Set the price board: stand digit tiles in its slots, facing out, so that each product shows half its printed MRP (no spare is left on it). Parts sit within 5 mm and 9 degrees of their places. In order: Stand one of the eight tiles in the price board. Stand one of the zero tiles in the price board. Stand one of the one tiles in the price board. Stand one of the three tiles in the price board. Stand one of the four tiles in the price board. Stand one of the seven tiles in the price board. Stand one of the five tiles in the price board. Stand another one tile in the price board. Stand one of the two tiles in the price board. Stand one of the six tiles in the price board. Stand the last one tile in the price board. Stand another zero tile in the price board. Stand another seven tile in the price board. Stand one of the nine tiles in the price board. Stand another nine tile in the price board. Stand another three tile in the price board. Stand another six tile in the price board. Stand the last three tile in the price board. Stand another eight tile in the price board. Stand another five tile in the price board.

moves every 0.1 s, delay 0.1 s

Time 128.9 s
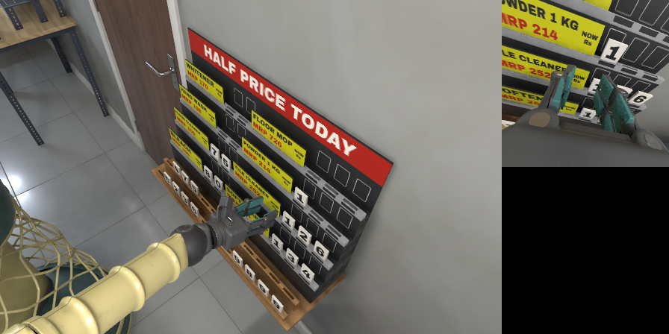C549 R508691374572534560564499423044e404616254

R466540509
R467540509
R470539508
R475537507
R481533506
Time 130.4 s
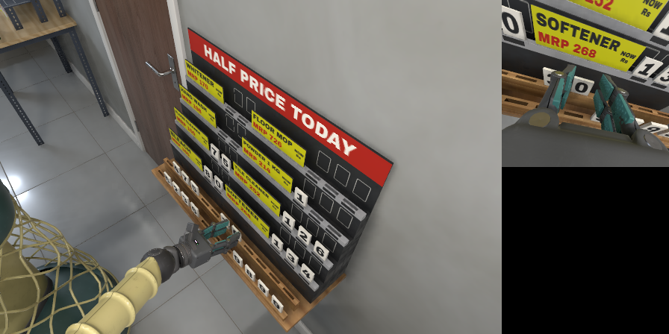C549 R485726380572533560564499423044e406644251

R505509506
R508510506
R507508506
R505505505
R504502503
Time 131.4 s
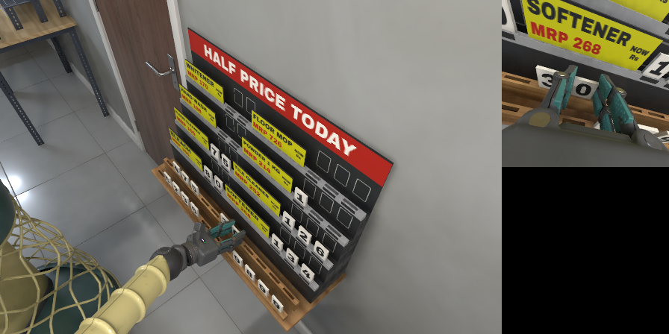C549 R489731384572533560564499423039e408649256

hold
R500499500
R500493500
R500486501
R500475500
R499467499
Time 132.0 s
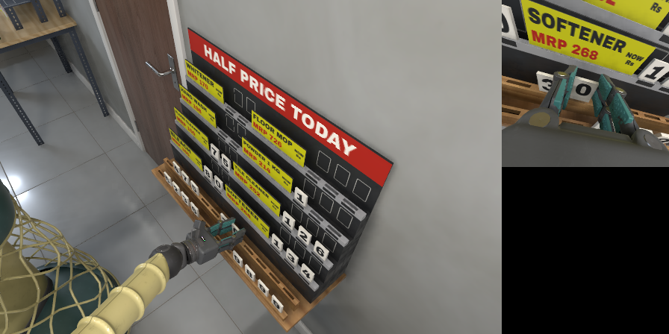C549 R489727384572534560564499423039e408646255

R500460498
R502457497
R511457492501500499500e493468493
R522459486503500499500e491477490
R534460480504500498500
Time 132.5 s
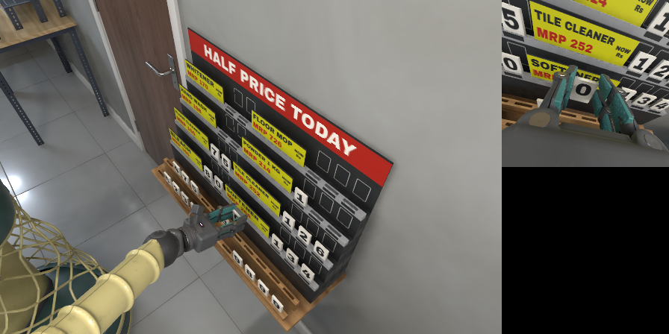C549 R492705381573532561564500423039e406629253

R540461477505500497500
R544462474506500496500
R545463474506501496500
R544465474506501497500
R542466477505500497500
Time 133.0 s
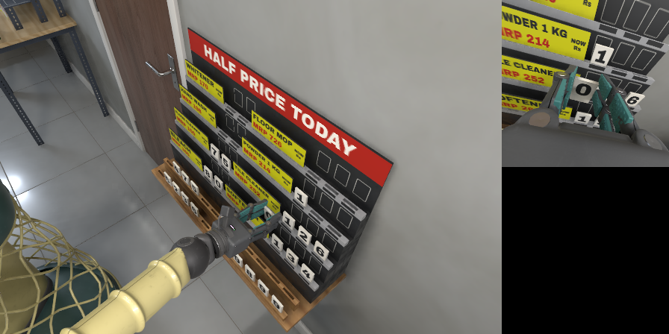C549 R515684368574523563564504423039e401630246

R539470482504500498500
R537476487503501498500
R533485497
R527492507
R521497512
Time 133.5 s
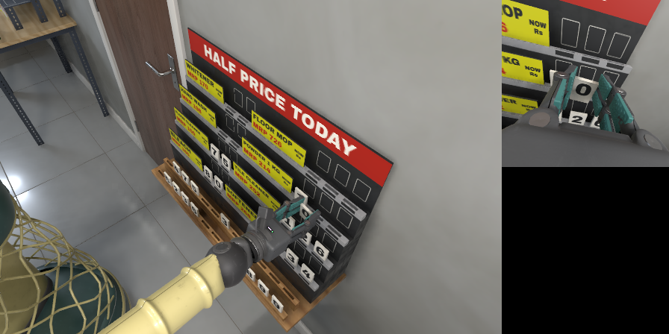C549 R535672362575518564564506423039e403636247

R515500512
R509502508
R504501505
hold
hold
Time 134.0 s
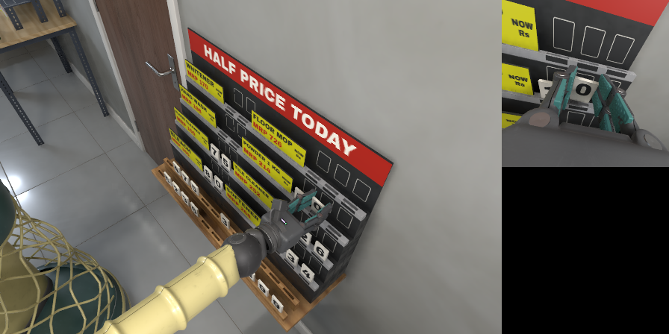C549 R541672366575517563563506423039e407637255

hold
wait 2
R500501500
R499504500501500500500
R499505499
R499503498
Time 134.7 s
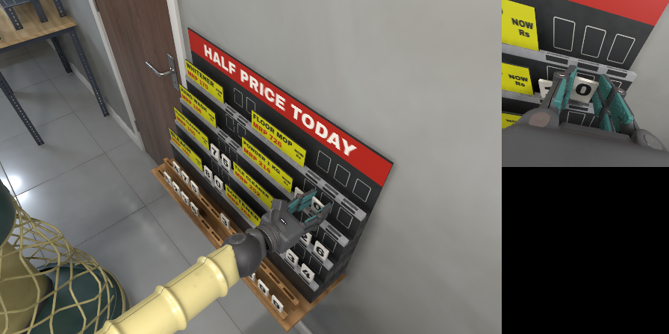C549 R540672366575517564563507423039e407638255

R499501498
R499502500498499501500
R501503502495499503500
R502503503493500504500
R502503503492500504500
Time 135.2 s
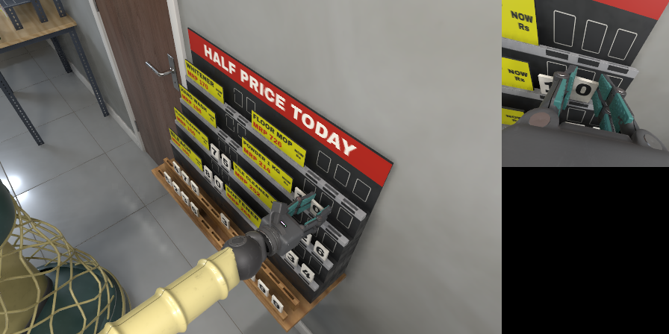C549 R540674366574520564564505424039e408636255

R502503504492500505500
R502503503492500505500
R501503502494500503500
R500503501497500501515
R500502500499500501505
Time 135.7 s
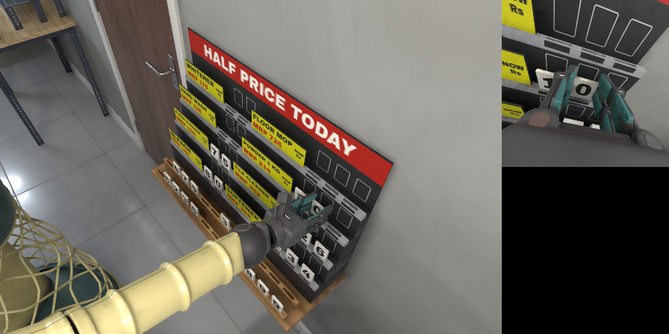C549 R541676367572533561564500423039e410618264

hold
R500499501
hold
hold
hold
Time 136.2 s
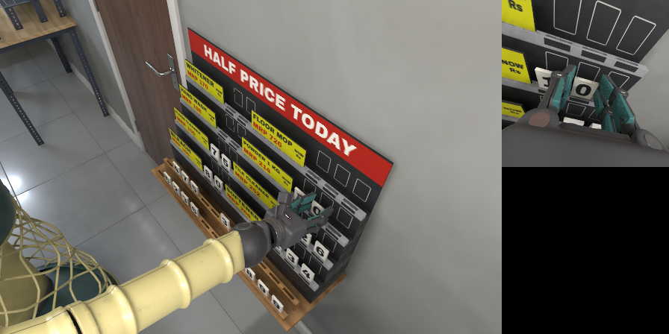C549 R541677367572534560564500423044e410617265

hold
hold
hold
R495498496
R489496492
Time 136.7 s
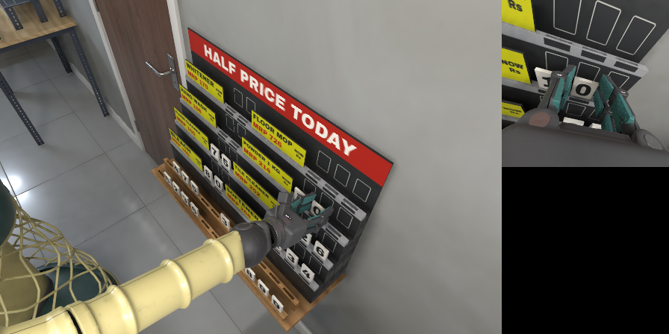C549 R541677367572534560564500423044e410617265

R482494489
R477496490
R471501498e489485487
R465507511e492483494
R459514524e497487501
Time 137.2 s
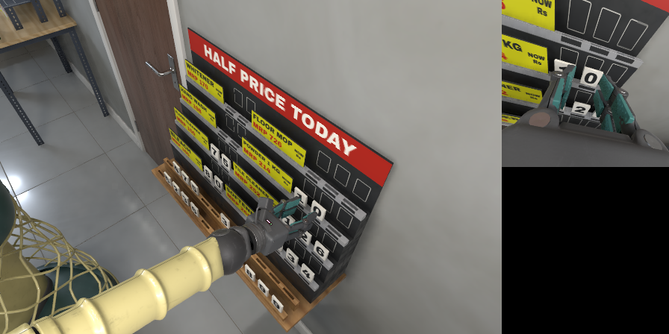C549 R529675364572534560564500423044e405612257

R456519533e501490507
R455523537499500500500e505492513
R454523539e507494516
R453523540500500500500e509497519
R452523540
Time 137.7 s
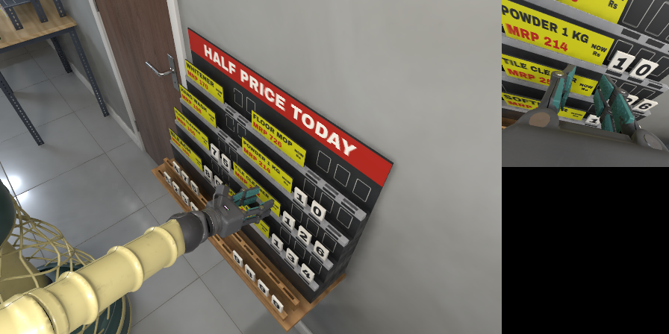C549 R505686382572534560564499423044e405606261

R452523540
R453523540
R453523540e515507531
R452524540
R452524541
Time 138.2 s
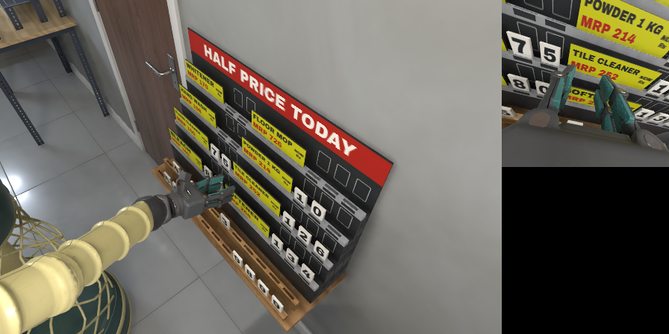C549 R479699403573533560564500423044e412608274

R452524541e516515537
R452523540
R453522540
R455522538e513522542
R460522534
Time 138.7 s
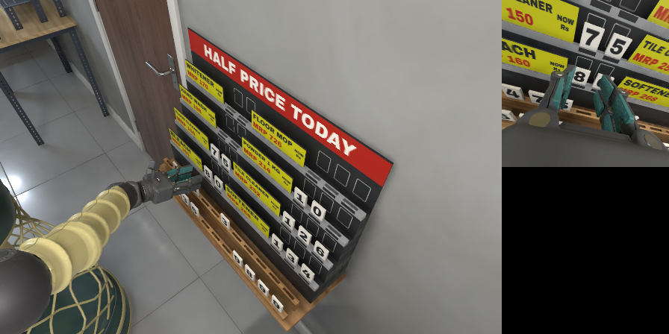C549 R453711425572533560564500423044e420618294

R467523529
R475523523
R484521514
R492518507e503514512
R498512503e501508509
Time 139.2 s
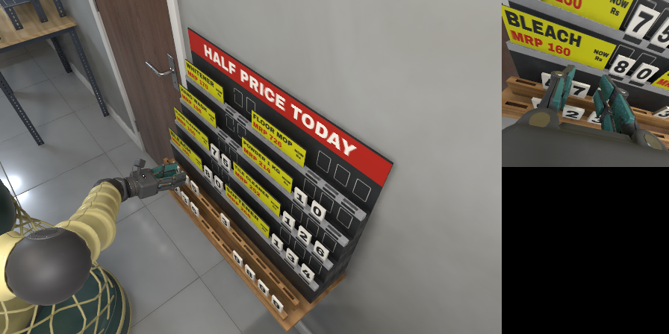C549 R439723437573533560564500423044e424631310

R500507501e500506504
R500503500e500503500
Re500499499
hold
hold
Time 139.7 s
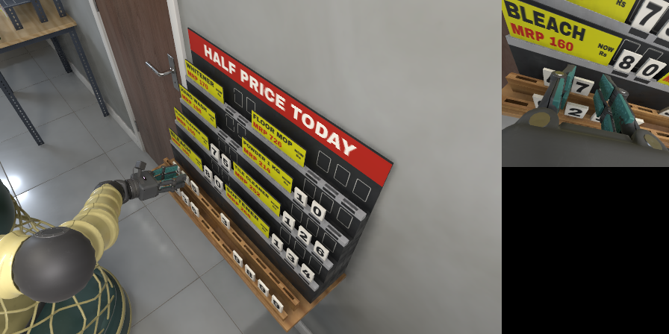C549 R439726437572533560564500423044e424633312

R502502501
R503506503
R506509506
R507510507
R506508506
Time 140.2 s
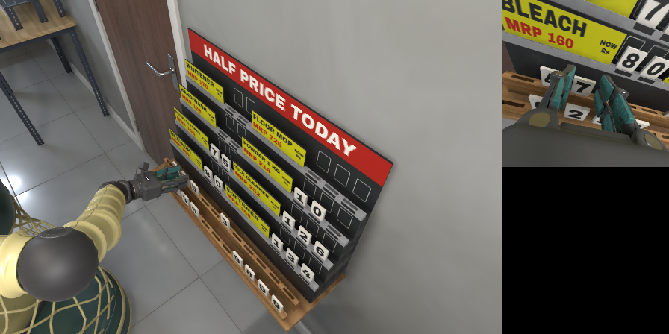C549 R441729439572533560564500423044e424635313

R506505505
R504502503
R502501501500500500486
hold
hold
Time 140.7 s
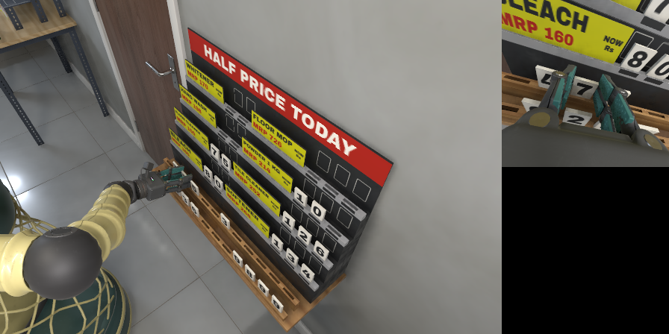C549 R443731441572533561564500423040e425638315

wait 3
R500499501
R500494501
R500486500
R500476499e498478499
R499468499
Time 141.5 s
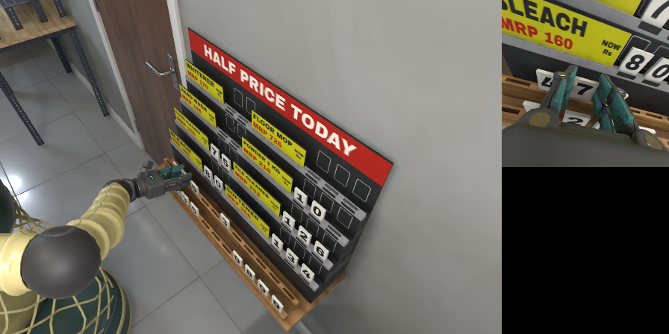C549 R443728441572533560564500423039e424635314

R499463499
R501461498
R507465491e494469487
R516470483
R527475473501500499500
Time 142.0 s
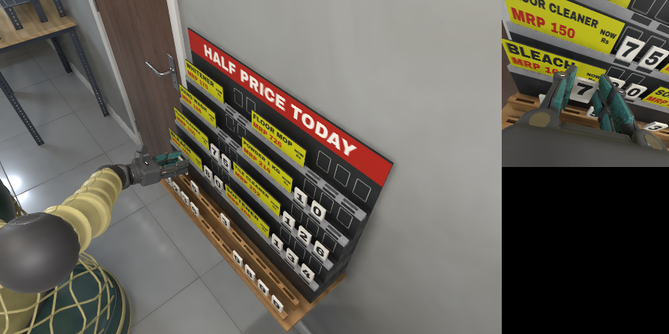C549 R444709439572533560564500423039e422619310

R536480465
R542482460502500499500e488487454
R544483458502500499500e487491453
R545483457502500499500e486496453
R545484456503500499500e486501456
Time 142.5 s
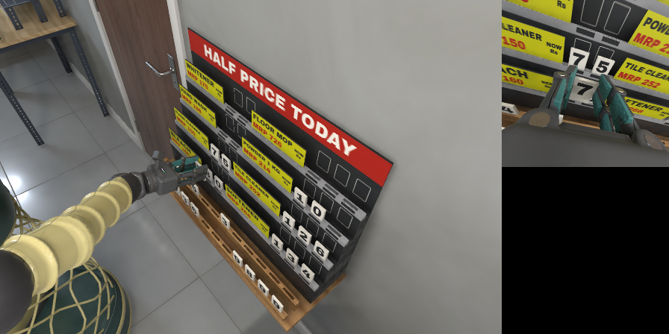C549 R463698420573531561564501423039e417611288

R545484456503500498500e485504457
R545484457503500498500e485507459
R544484458503500498500e485510461
R544483457503500498500e486513465
R545484457503500498500e486516466
